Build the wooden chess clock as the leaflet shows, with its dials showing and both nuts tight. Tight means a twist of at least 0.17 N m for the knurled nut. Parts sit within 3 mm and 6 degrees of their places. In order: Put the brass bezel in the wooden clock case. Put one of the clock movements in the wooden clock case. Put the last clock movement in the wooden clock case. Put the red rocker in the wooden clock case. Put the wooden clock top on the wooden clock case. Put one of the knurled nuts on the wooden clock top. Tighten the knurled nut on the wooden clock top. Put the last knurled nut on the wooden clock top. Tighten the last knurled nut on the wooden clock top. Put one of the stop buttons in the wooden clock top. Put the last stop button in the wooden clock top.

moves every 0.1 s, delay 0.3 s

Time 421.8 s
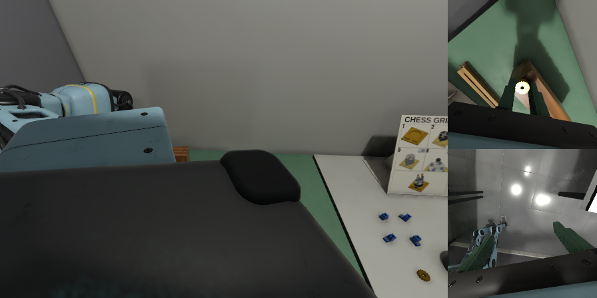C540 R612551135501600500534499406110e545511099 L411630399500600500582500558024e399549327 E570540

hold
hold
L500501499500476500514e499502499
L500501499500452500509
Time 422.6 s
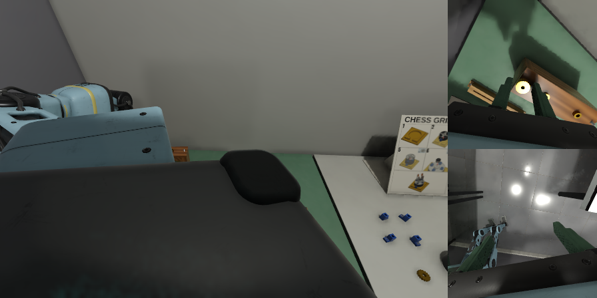C540 R612551135501600500534499406110e545511099 L411630399500600501589499546032e399549327 E570540

L500500500500443500500
L500500500500444500500e501497500
L500500499500442500500
L500500500500440499500
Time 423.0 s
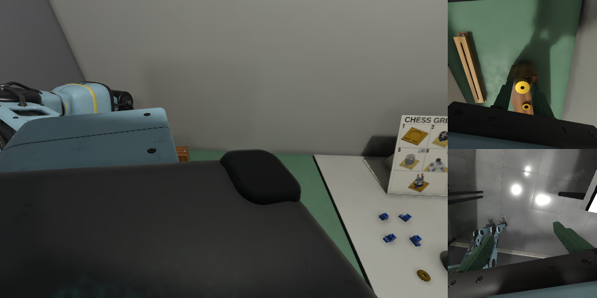C540 R612551135501600500534499406110e545511099 L411630399500600500524500597033e400547328 E570540

L500500500500441499500e501496502
L500500500500441500500
L500500500500440500500e501495502
L500500500499440500500
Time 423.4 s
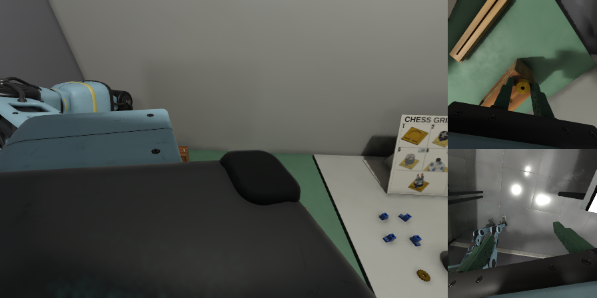C540 R612551135501600500534499406110e545511099 L411630399501600500441500581033e400544328 E570540

L500500500499440500500e502494503
L500500500500441500500
L500500500500441500500e502493502
L500500500500440500500
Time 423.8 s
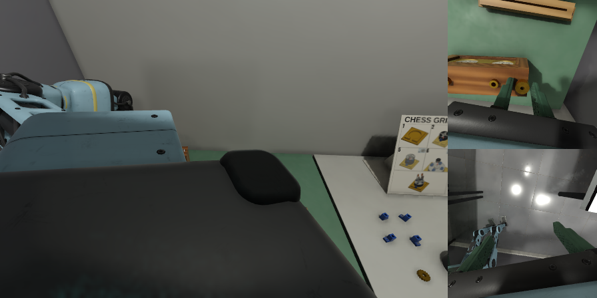C540 R612551135501600500534499406110e545511099 L411630399501600500400501505033e401542330 E570540

L500500501500440500500
L500500500500440500500e504492504
L500500500500440500500
L500499500500441499500
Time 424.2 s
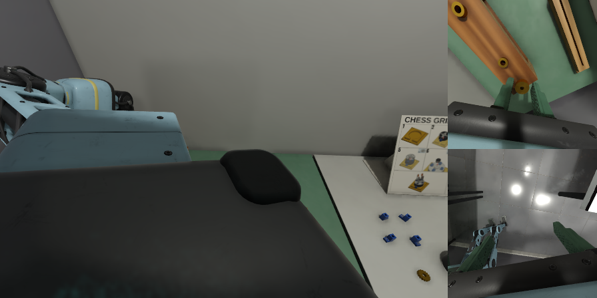C540 R613552135501600500534499406110e545511099 L412630399500600500434501425033e402539331 E570540

L500499500500456499500e504494504
L500500500500480500500
hold
hold
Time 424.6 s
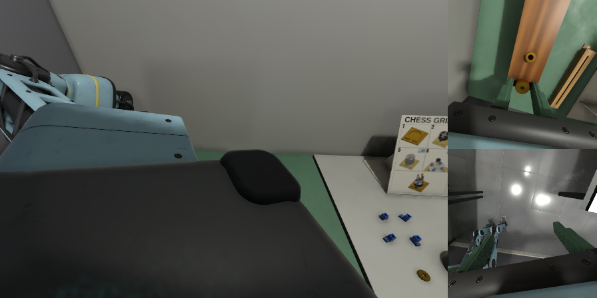C540 R612551135501600500534499406110e545511099 L412630399500600501517501401033e405535333 E570540

L500500500500504500485
L500500500500523500500
L500500500500543500500e495509496
L500500500500553500500
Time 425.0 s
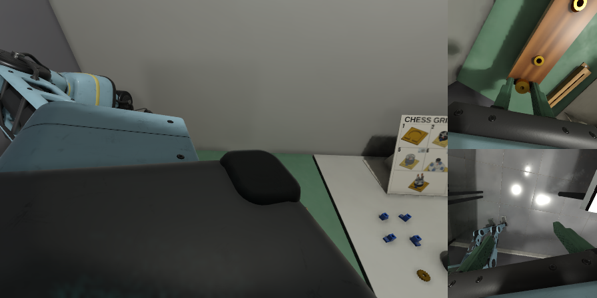C540 R612551135501600500534499406110e545511099 L411630399500600501534501406033e405534333 E570540

L500500500500555500500e495510495
L500500500500555500500
L500500500500555500500
L500500500501555500500e496508495
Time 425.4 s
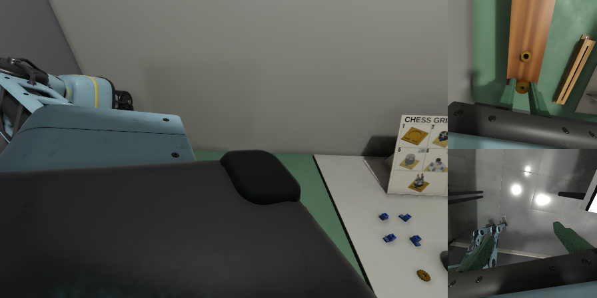C540 R612551135501600500534499406110e545511099 L412630399501600500482500402024e403537332 E570540

L500500500501555500500
L500500500501556500500e496509496
L500500500501555500500
L500500500500555500500
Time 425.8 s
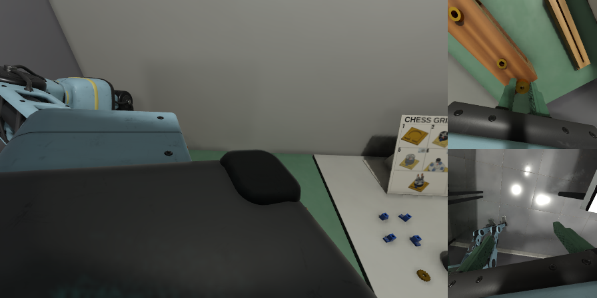C540 R612551135501600500534499406110e545511099 L411630399501600500416500446024e402540330 E570540

L500501500500555500500e498507497
L500501500500555500500
L500501500501555500500e498507497
L500501500501555500500
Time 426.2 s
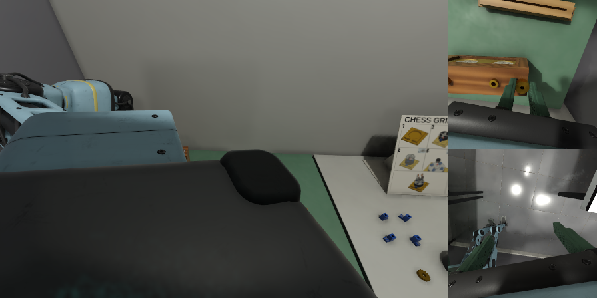C540 R612551135501600500534499406110e545511099 L412630399501600500404500526024e401543329 E570540

L500501500500555500500e498507496
L500501499500554500500
L500501499500555500500
L500501499500555500500e499504499
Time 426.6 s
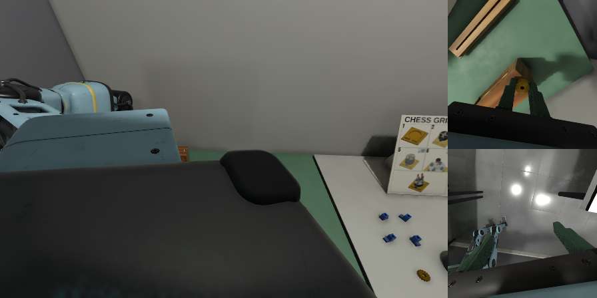C540 R612551135501600500534499406110e545511099 L411630399501600501454500589024e400545328 E570540

L500501500500556500500
L500501500500556500500e499505498
L500501499500555500500
L500501499501554500500e499504498
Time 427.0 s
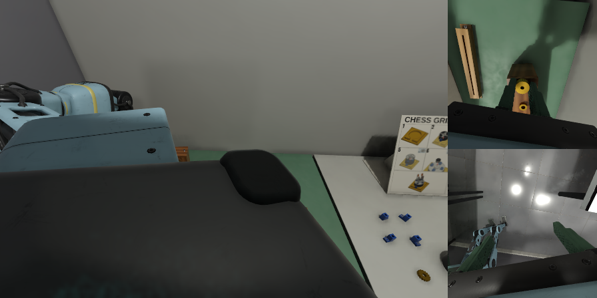C540 R612551135501600500534499406110e545511099 L411630399501600500533499594024e399548328 E570540

L500501499501551500500
L500501500500532500500
L500501500500512500500
L500501500500502500500
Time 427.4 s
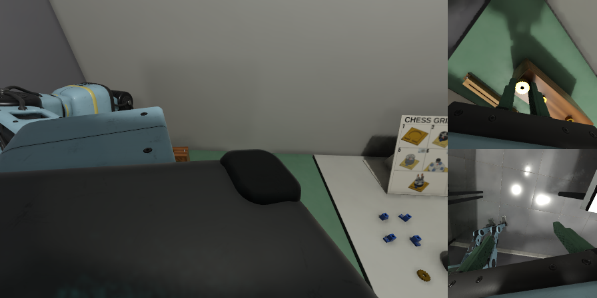C540 R612551135501600500534499406110e545511099 L411630399501600500592499540024e399549327 E570540

hold
L500501499500496500514
L500501499500476500509e499502498
L500500500500454500500
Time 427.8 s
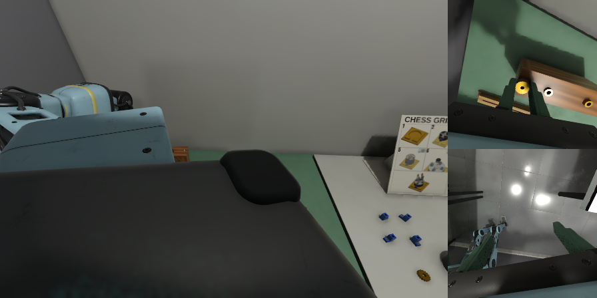C540 R612551135501600500534499406110e545511099 L411630399501600501599499511024e399549327 E570540

L500499501500445500500
L500500501500443500500e501498501
L501500500500443499500
L500500500500443499500
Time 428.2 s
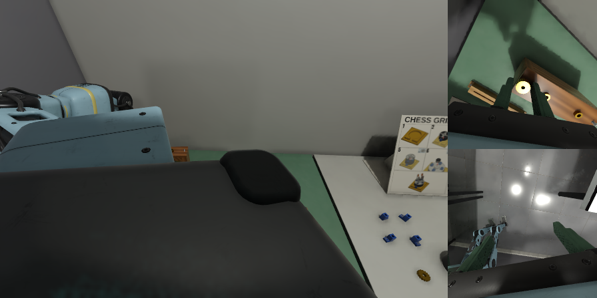C540 R612551135501600500534499406110e545511099 L411630399500600501590499544033e399549327 E570540

L500500500499444500500e501496501
L500500500499444500500
L500500500500443500500e500497500
L499500500500443500500
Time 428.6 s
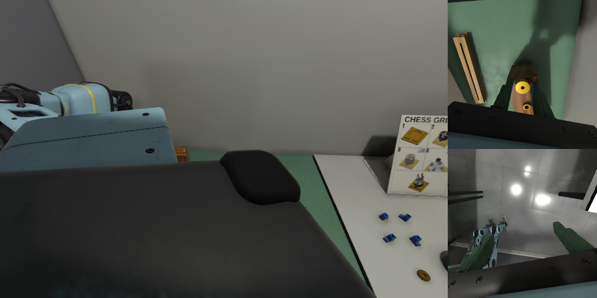C540 R612551135501600500534499406110e545511099 L411630399501600501525499597033e399547328 E570540

L500500500500443500500
L500500500500444500500e501495501
L501500500500444500500
L500500500500444500500e501495501
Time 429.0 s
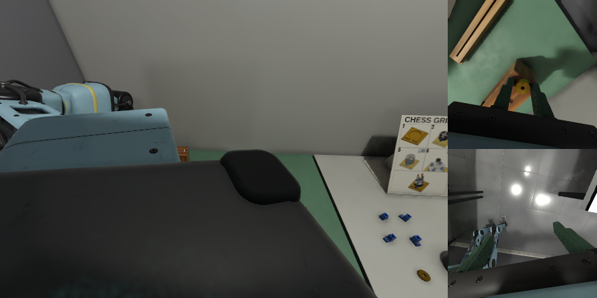C540 R612551135501600500534499406110e545511099 L411630399501600500444500583033e400546328 E570540

L500500500500443500500
L500499500500443499500
L500499500500443500500e503494503
L500500500500443500500
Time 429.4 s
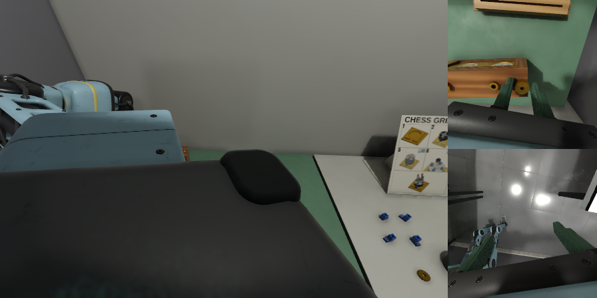C540 R612551135501600500534499406110e545511099 L411630399500600500401500513033e401543329 E570540

L501500500500443500500
L500500500499443499500e503493504
L500500500500443499500
L500500500500443500500e504493504
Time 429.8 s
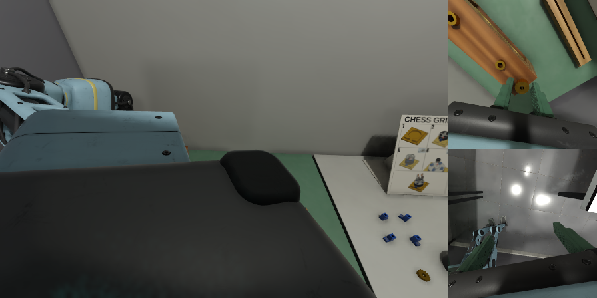C540 R612551135501600500534499406110e545511099 L411630399500600501425501434033e402540330 E570540

L500500500499444500500
L500500500499447500500
L499500500500466500500e502495503
L500500500
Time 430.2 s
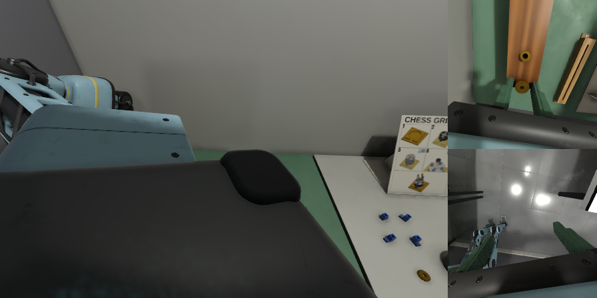C540 R612551135501600500534499406110e545511099 L411630399500600501501501400033e403536332 E570540

hold
hold
L500500500500522500485
L500500500500544500500
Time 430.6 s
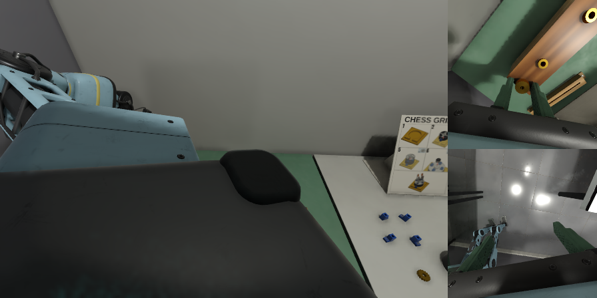C540 R612551135501600500534499406110e545511099 L412630399501600501549500413033e405534333 E570540

L500500500500553500500e495510495
L500500500500553500500
L500500500501553500500e495510495
L500500500501554500500
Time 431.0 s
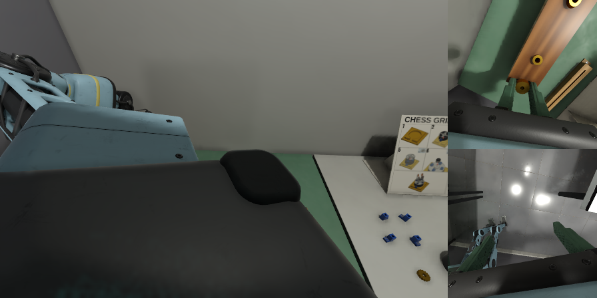C540 R612551135501600500534499406110e545511099 L411630399501600500519500402025e404535333 E570540

L500500500501553500500e496508496
L500500500501554500500
L500500500501553500500e496509496
L500500500500553500500
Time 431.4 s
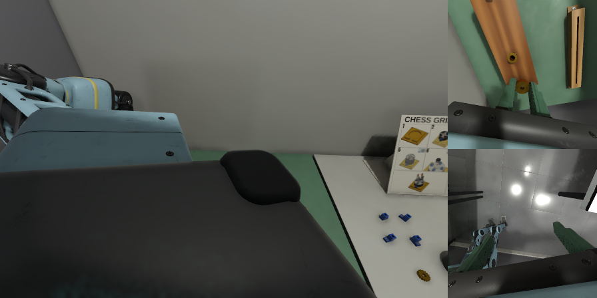C540 R612551135501600500534499406110e545511099 L411630399501600500443500418024e402539331 E570540

L500500500500553500500
L500500500501554500500e497507496
L500500500501553500500
L500500500500554500500
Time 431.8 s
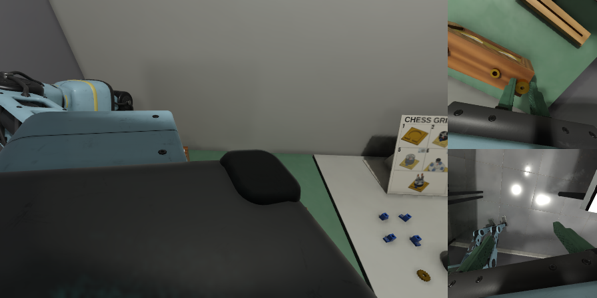C540 R612551135501600500534499406110e545511099 L411630399501600500401501484024e401543330 E570540

L500500500500553500500e499506498
L500500500500553500500
L500500500501554500500e498506498
L500500500501550500500
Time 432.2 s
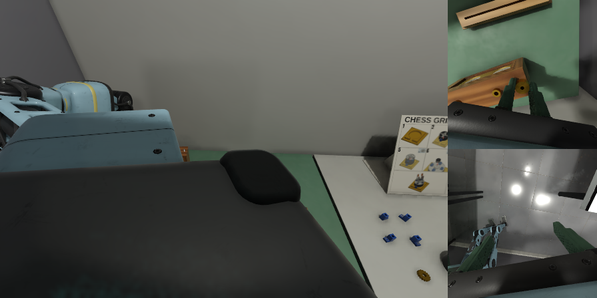C540 R612551135501600500534499406110e545511099 L411630399501600500420500560024e400545329 E570540

L500500500500532500500
hold
L500500499500502500500
hold
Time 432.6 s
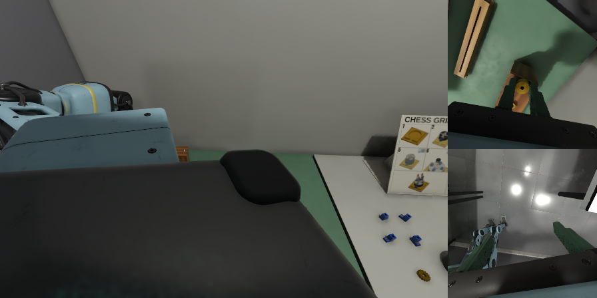C540 R612551135501600500534499406110e545511099 L411630399501600500485500599024e400547328 E570540

hold
L500501500500508500490
L500501500500515500500
L500500499500518500500e499504499
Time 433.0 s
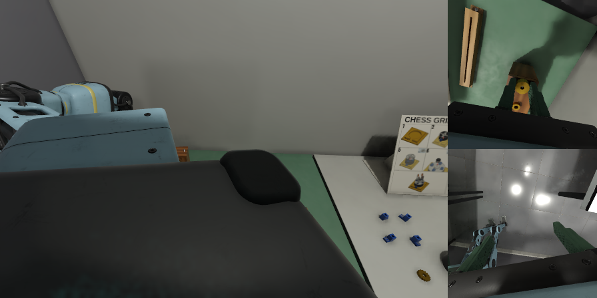C540 R612551135501600500534499406110e545511099 L411630399501600500495500600024e400547328 E570540

L500500499500519500500
L500500500500519500500
L501500500500518500500
L501500499500519500500
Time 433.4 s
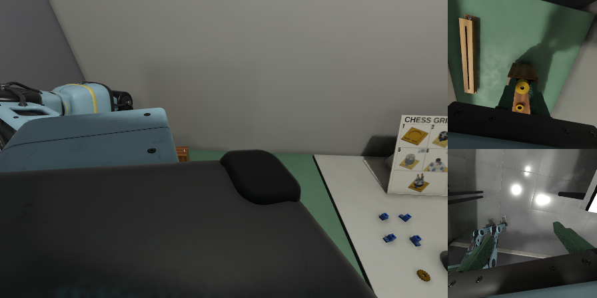C540 R612551135501600500534499406110e545511099 L411630399501600500513499599024e399548328 E570540

L500500499500519500500
L500500500500519500500e500504500
L500500500500518500500
L500500500500498500500
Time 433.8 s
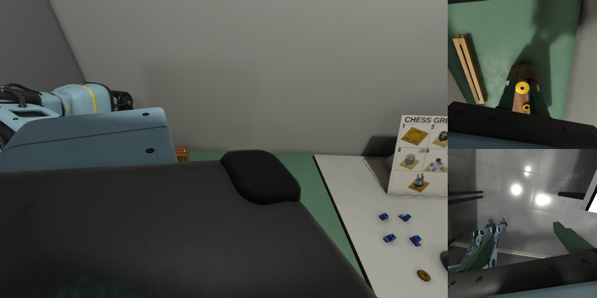C540 R612551135501600500534499406110e545511099 L411630399501600500540499592024e399548328 E570540

L500500500500490500500
hold
hold
hold
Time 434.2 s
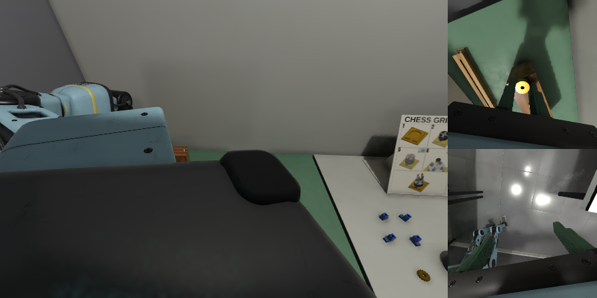C540 R612551135501600500534499406110e545511099 L411630399501600500554499584024e399548327 E570540

L499500500500512500500
L499500500500524500500
L500500500500529500500
L500500499500528500500
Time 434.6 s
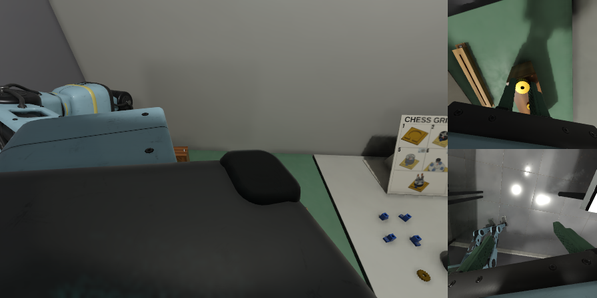C540 R612551135501600500534499406110e545511099 L411630399501600500552499585024e399548328 E570540

L500500499500518500500
hold
hold
L500500500500508500500e499504498
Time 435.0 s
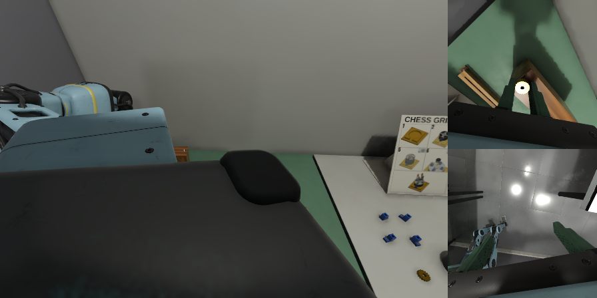C540 R612551135501600500534499406110e545511099 L411630399501600500581499558024e399548328 E570540

L500500500501517500500
L499500500501520500500
L500500500500498500500
hold
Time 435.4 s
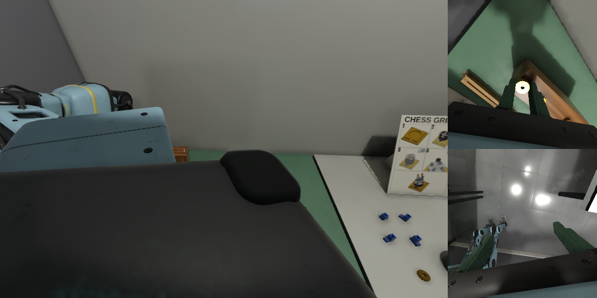C540 R612551135501600500534499406110e545511099 L411630399501600500587499550024e399549327 E570540

hold
hold
hold
L500500500500500500524
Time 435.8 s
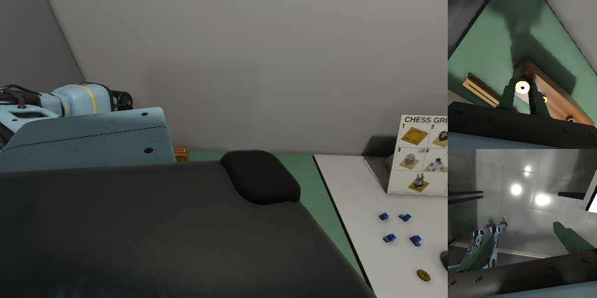C540 R612551135501600500534499406110e545511099 L411630399501600500588499548024e399548327 E570540

hold
hold
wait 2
L502493499500498500500
L506486497500496500500
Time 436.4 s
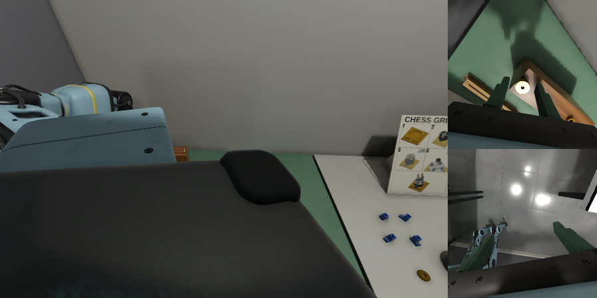C540 R612551135501600500534499406110e545511099 L411630399501600500588499548048e399548327 E570540

L518484491500491500500e496491493
L530486485500486500500e496490492
L539490481500483500500e498489494
L543494481500482500500e500491498
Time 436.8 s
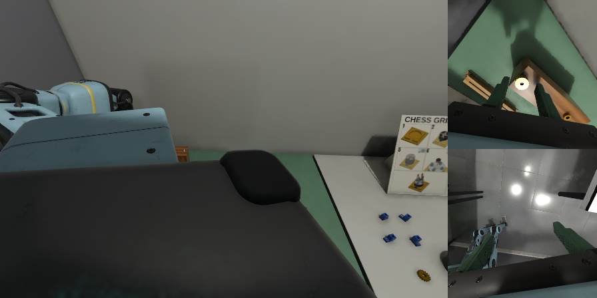C540 R612551135501600500534499406110e545511099 L413627398501600500586499550048e399546327 E570540

L545498482500482500500e502494503
L545500482499481499500e504495507
L546503483499481499500e506498511
L546504484500481500500e508500514
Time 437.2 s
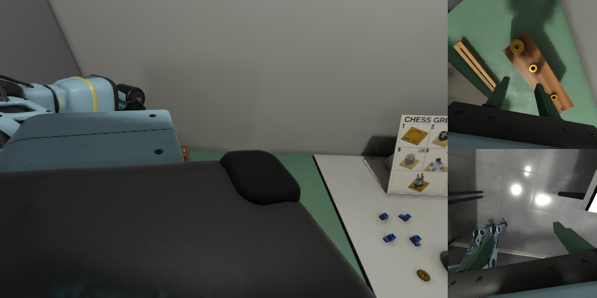C540 R612551135501600500534499406110e545511099 L428623391500600501572499569048e398542324 E570540

L546506484500481500500e510502517
L546507485500481500500e513503520
L546507486500481499500e515505522
L546508486500481499500e518507524
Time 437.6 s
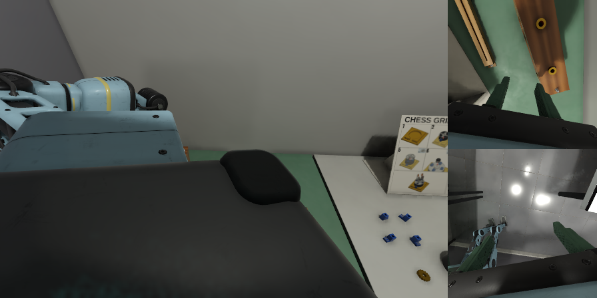C540 R612551135501600500534499406110e545511099 L448624383500600501550499587048e401541329 E570540

L546509486500481500500e521508526
L546510487500481500500e525509528
L546510488500481500500e528510529
L546510488500482499500e531509528
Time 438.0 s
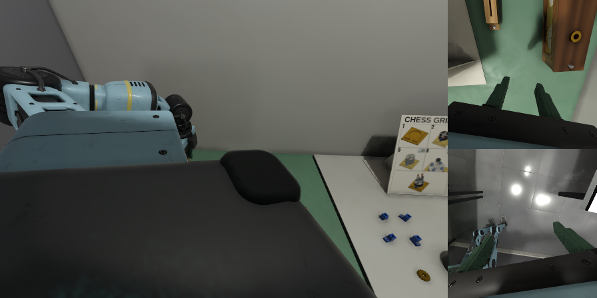C540 R612551135501600500534499406110e545511099 L468627377500600501524499597048e407543338 E570540

L547511488500481499500e535509528
L546512488500481500500e539510527
L546510489500481500500
L546511489500481500500
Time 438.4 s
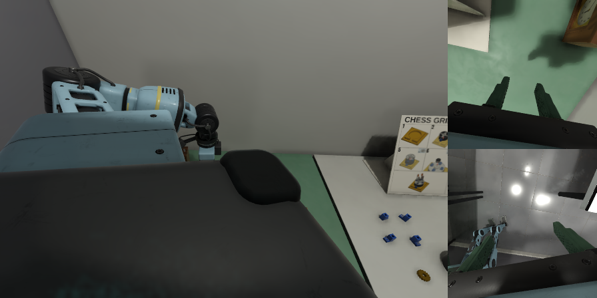C540 R612551135501600500534499406110e545511099 L488631371500600501496499600048e419547351 E570540

L546511490500481499500
L546511489500482499500
L547511489500481499500
L547510489500481500500
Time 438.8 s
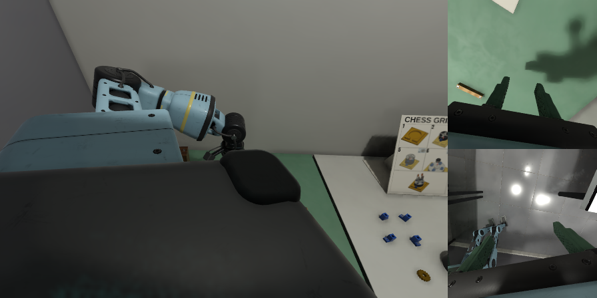C540 R612551135501600500534499406110e545511099 L508636366499600500468499595048e437550362 E570540

L546509489500482500500
L546509489500482499500
L545510490500482499500e547506501
L544509490500482500500
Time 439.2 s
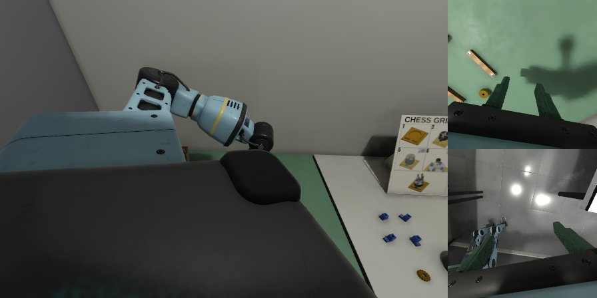C540 R612551135501600500534499406110e545511099 L528641361500600500443500582048e458554368 E570540

L535509491500486500500
L523510493500491499500
L512507497
L504503499500499500500
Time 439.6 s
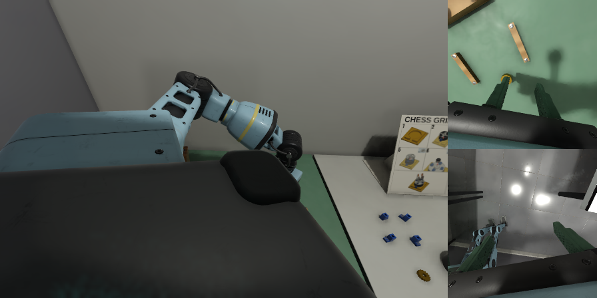C540 R612551135501600500534499406110e545511099 L548645356500600500423500563048e479557368 E570540

hold
hold
L499512500
L499523499
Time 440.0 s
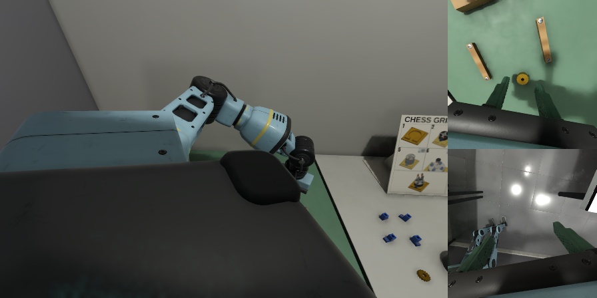C540 R612551135501600500534499406110e545511099 L555648354500600500418500557048e486559367 E570540

L499523499
L500515500
L500507501501500499500
L500502500
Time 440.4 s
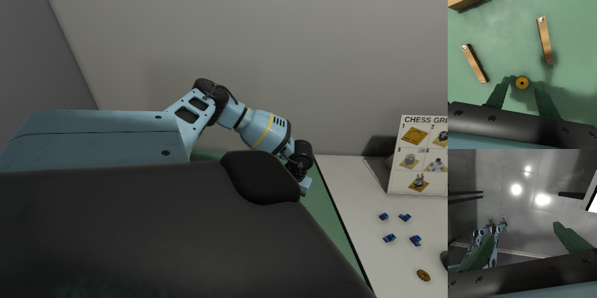C540 R612551135501600500534499406110e545511099 L554653354500600500418500557048e487561366 E570540

hold
hold
L500500500500500500460
L500500500500500500460
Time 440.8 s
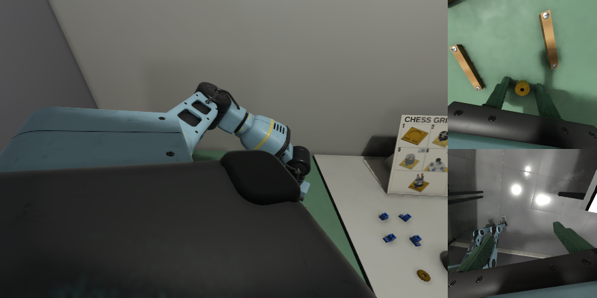C540 R612551135501600500534499406110e545511099 L554657354501600500418500557048e488563366 E570540

L500500500500500500462
hold
L500499501
L496492502500496500500
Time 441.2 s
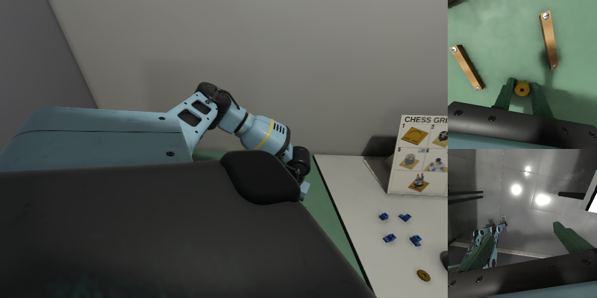C540 R612551135501600500534499406110e545511099 L554657354501600500418500557025e488563366 E570540

L490484505500491500500
L477480511500483500500
L465480516500477500500
L458481520500474500500
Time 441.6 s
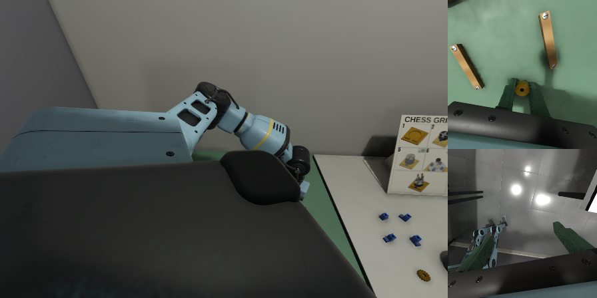C540 R612551135501600500534499406110e545511099 L553656354500600500416500555024e487562366 E570540

L456483521499474501500
L455484521499473501500
L455484521500473500500
L455485521500473500500
